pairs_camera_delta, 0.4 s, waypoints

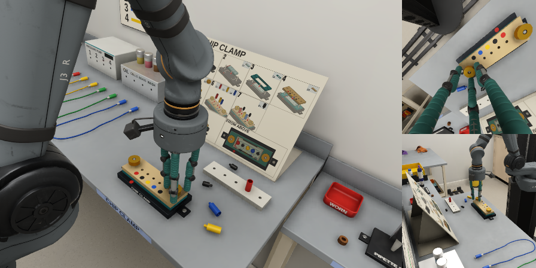R -55 121 598, -10 82 57, -80 -41 44, 38. Base. Camera 502, 10 -81 -57

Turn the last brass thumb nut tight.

rotation rx=+5.9 ry=-45.6 rz=-31.4 | base forward=+0 left=+0 turn_left=+0.0
